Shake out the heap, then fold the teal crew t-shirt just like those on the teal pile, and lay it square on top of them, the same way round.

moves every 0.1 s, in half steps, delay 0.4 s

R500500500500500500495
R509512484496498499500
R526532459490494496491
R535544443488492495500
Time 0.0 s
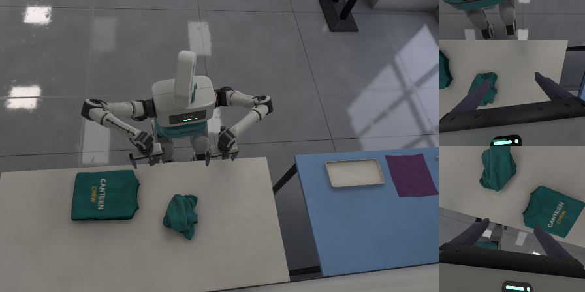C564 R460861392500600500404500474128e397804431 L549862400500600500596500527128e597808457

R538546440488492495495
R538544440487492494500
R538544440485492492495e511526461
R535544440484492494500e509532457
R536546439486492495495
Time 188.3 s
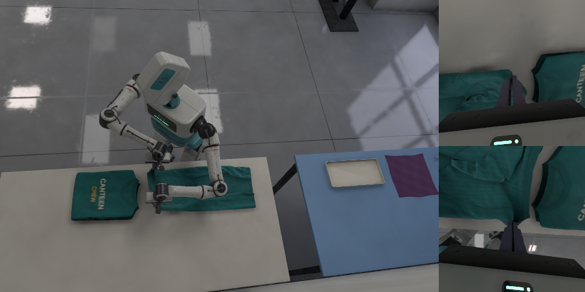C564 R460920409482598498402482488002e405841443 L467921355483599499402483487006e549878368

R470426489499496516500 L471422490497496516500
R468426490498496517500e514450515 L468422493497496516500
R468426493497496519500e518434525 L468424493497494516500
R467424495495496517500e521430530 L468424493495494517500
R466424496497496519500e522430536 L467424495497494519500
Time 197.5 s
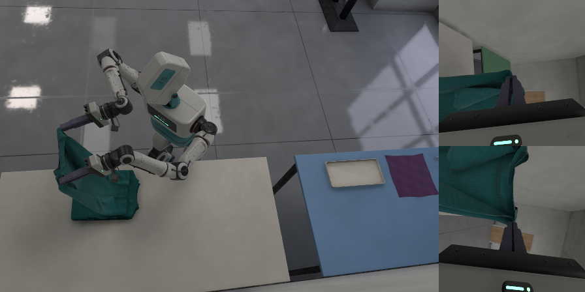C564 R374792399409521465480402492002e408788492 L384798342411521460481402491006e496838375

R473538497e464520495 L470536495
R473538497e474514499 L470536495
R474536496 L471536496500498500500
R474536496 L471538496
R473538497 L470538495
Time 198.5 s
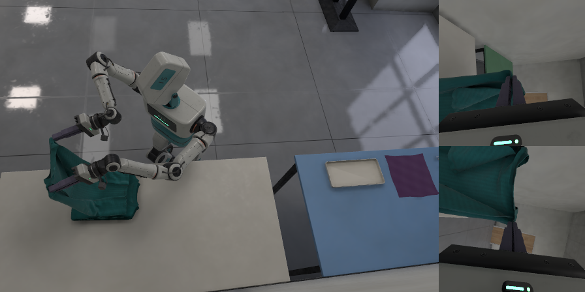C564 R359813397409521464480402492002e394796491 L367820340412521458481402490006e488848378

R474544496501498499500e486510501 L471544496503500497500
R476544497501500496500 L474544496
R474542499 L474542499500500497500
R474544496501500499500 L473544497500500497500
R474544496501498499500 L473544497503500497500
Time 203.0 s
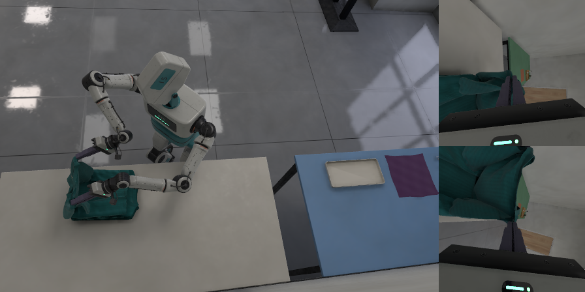C564 R372866398412538471464407488002e391809472 L377871340414538467464408486006e503876371

R546544506504504490500 L544542505502506491500
R547544505502504491500e520514472 L543540506502504491500
R546544506502504491500e524510473 L541540505505504491500
R546544506502502489500e533500476 L541538505505506491500
R544542505502502489500e533500478 L540538504502506491500
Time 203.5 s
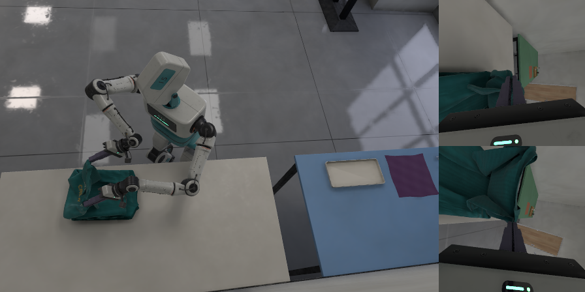C564 R385878399415546475456411487002e395814463 L389882342416546472456411485006e515879369

R541540505502504491500e526510477 L537538504502504491500
R539540505502504491500 L534538504502504491500
R536538505502504491500 L534536504502504491500
R536538505502504491500 L533534505502506491500
R534536504501504493500 L533534503501506493500
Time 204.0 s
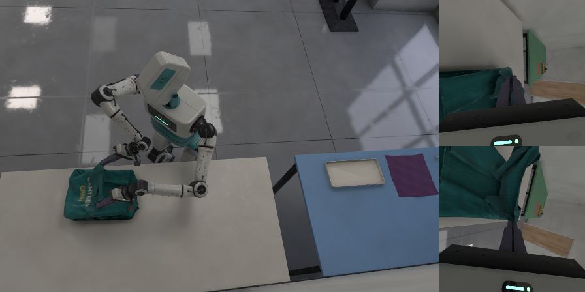C564 R397890401418553479448415487002e403815456 L400893343419554477449416485006e525882368

R531534504501502493500 L530532503501504493500
R520522502 L517518502
R507508501500500497500 L504506501
hold
L500500500
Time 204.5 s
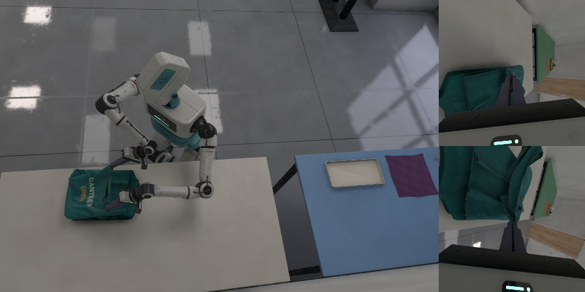C564 R407900402421559483442419487002e407822450 L409902344422560481442420486006e533884368

hold
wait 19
R510512501501502499500 L510512501501502499500
R521524503501504496500 L520522502501504496500
R524526503503502494500 L523526502501504493500
R523526504501502493500 L521526503501504493500
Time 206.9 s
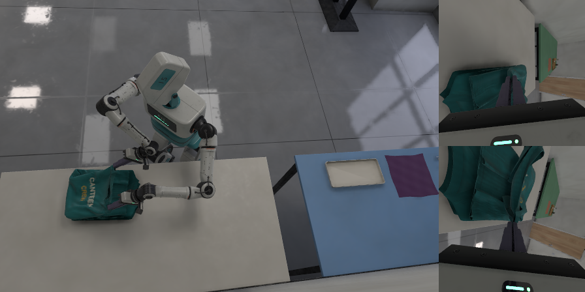C564 R407901402422560483441420487002e407822450 L410903344422560481442420486006e533885368

R523528504501502493500 L521526503503504494500
R524528503501502493500 L521526503503504494500
R524526503501504493500 L523526502501504493500
R523528504503504494500 L521526503500504494500
R523528504501502496500e516514488 L520526502501504496500
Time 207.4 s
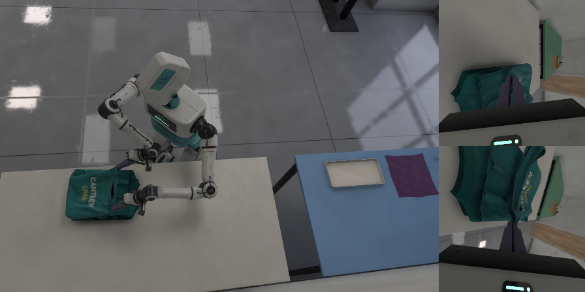C564 R413908403424564485438423488002e409827446 L415909345425564484437423487006e537886369

R521528503500502494500e515512489 L520526502501504496500
R521528503500504494500 L520524502501504496500
R520528505501504496500 L519524503500504494500
R523528504501504496500 L520524502500504494500
R521526503500504494500 L519524503501504496500
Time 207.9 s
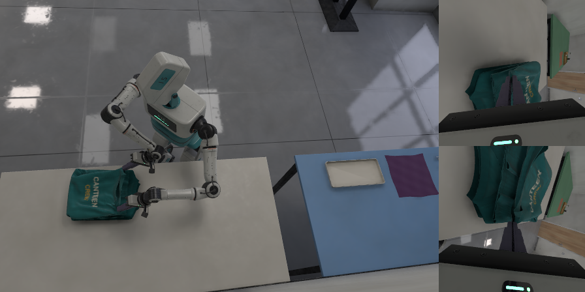C564 R419915404427567488434426489002e413831443 L421916345427568488433426488006e542886370

R511514502 L511514502
R504504501 L503504500501502499500
L500500500
hold
hold
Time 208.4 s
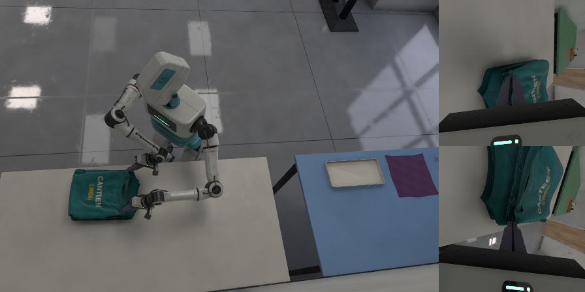C564 R425923405430570491430429491002e415836441 L426923346430571491430429491006e545887371

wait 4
R504504501501500499500 L506504503
R507506504e498516496 L511508502499500499500
R512508505e493522496 L513508501
R510508504500500497500e493522496 L513508501
R510508504 L513508501500498500500
R509510505 L513508501
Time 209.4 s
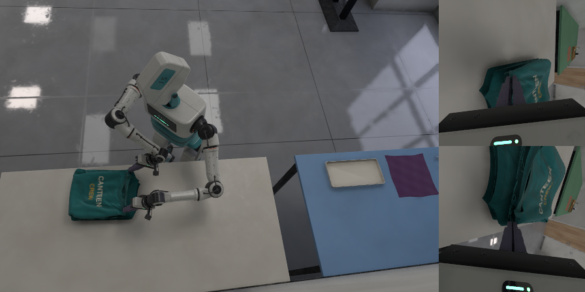C564 R425923405430571491430430491002e415837440 L426923346430571492430429491006e546887371

R509512505501498499500 L513510501
R510512504 L511510499
R510512504500500497500 L510512501
R507512504 L510512501
R503508503500500497500 L507508501
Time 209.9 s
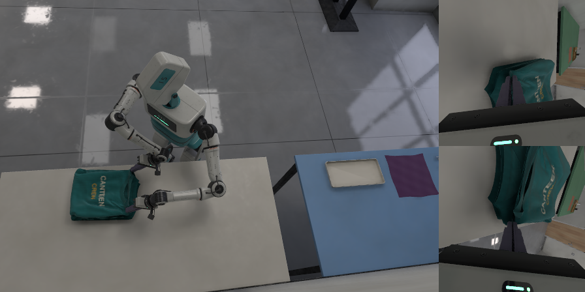C564 R428925407431572491429430491002e415841439 L430925347430571491430429491006e549888372

R503504500
hold
hold
hold
hold
